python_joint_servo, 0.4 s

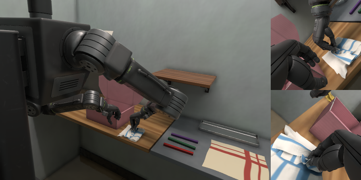R joints 48 38 -76 76 103 -49 -74, 480 -121 30, 0 7 -100, 1 100 7, 0, tips 12 35 104, 19 41 105, 2 40 106, -10 38 102, -24 40 92. L joints 12 11 -67 114 -29 -81 55, 376 -58 101, 26 0 -97, -94 22 -25, 33, tips 13 -17 104, 18 -62 105, 3 -62 105, -11 -62 102, -23 -64 92. Torso joints 823. Base. Camera -299 -541 528, 84 46 -29, 50 -86 7
right.servo_j([0.831, 0.667, -1.327, 1.320, 1.799, -0.859, -1.285])
right.gripper.move(0.000)
right.move_thumb(0.012, 0.035, 0.104)
right.move_index(0.019, 0.041, 0.105)
right.move_middle(0.002, 0.040, 0.106)
right.move_ring(-0.010, 0.038, 0.102)
right.move_little(-0.024, 0.040, 0.092)
left.servo_j([0.205, 0.199, -1.174, 1.992, -0.505, -1.406, 0.955])
left.gripper.move(0.033)
left.move_thumb(0.013, -0.017, 0.104)
left.move_index(0.018, -0.062, 0.105)
left.move_middle(0.003, -0.062, 0.105)
left.move_ring(-0.011, -0.062, 0.102)
left.move_little(-0.023, -0.064, 0.092)
torso.move(0.823)
base.move(0.000, 0.000, 0.000)

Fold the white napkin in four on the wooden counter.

right.servo_j([0.854, 0.702, -1.322, 1.372, 1.826, -0.812, -1.203])
right.move_thumb(0.019, 0.076, 0.075)
right.move_index(0.014, 0.016, 0.089)
right.move_middle(0.005, 0.026, 0.097)
left.servo_j([0.206, 0.199, -1.174, 1.993, -0.505, -1.407, 0.954])
left.move_thumb(0.013, -0.016, 0.104)
left.move_index(0.017, -0.063, 0.105)
left.move_ring(-0.011, -0.063, 0.103)
left.move_little(-0.024, -0.063, 0.092)
